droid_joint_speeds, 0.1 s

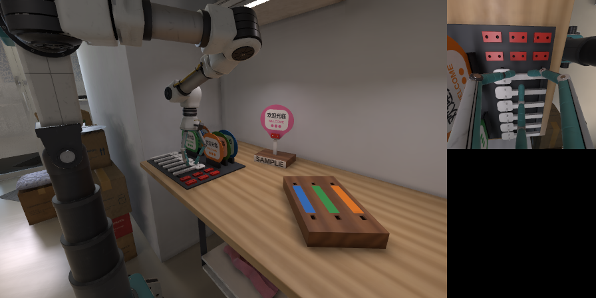R joints 89 20 -116 116 82 -66 -52, 419 26 878, -9 1 -100, -85 51 8, 33, tips 0 -23 199, 20 11 199, -20 11 199. Torso joints 452. Base. Camera -16 -716 1209, 61 73 -31, 75 -66 -4

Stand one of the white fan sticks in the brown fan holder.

[-0.12, -0.08, -0.06, -0.14, -0.09, 0.06, -0.02, 0.81, 0.000, 0.000, 0.000, 0.000, 0.000, 0.000, 0.000, 0.000, 0.000, 0.000, 0.000, 0.000, 0.00]
